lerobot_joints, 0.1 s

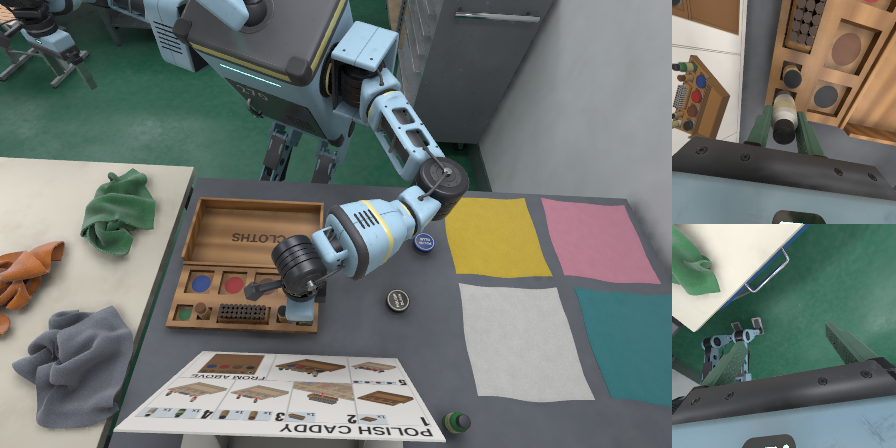R joints -56 83 110 124 104 -110 30, 323 -468 204, 0 0 -100, 0 -100 0, 110. L joints 113 55 -80 90 86 -94 -31, 558 359 82, 0 0 -100, -91 -42 0, 32. Torso joints 360. Base. Camera 752 496 770, -50 -21 -84, -45 89 4
{"right_j1.pos": -56.1, "right_j2.pos": 83.2, "right_j3.pos": 110.4, "right_j4.pos": 124.4, "right_j5.pos": 103.7, "right_j6.pos": -109.8, "right_j7.pos": 29.9, "right_grip.pos": 100, "left_j1.pos": 113.3, "left_j2.pos": 54.7, "left_j3.pos": -80.1, "left_j4.pos": 89.5, "left_j5.pos": 85.7, "left_j6.pos": -94.2, "left_j7.pos": -30.5, "left_grip.pos": 29, "t1.pos": 360.4, "forward.pos": 0.0, "left.pos": 0.0, "turn_left.pos": 0.0}

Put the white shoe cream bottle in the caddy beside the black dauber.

{"right_j1.pos": -56.1, "right_j2.pos": 83.1, "right_j3.pos": 110.4, "right_j4.pos": 124.4, "right_j5.pos": 103.7, "right_j6.pos": -109.8, "right_j7.pos": 29.9, "right_grip.pos": 100, "left_j1.pos": 112.8, "left_j2.pos": 54.7, "left_j3.pos": -80.2, "left_j4.pos": 89.5, "left_j5.pos": 85.4, "left_j6.pos": -93.6, "left_j7.pos": -30.5, "left_grip.pos": 25, "t1.pos": 360.4, "forward.pos": 0.0, "left.pos": 0.0, "turn_left.pos": 0.0}
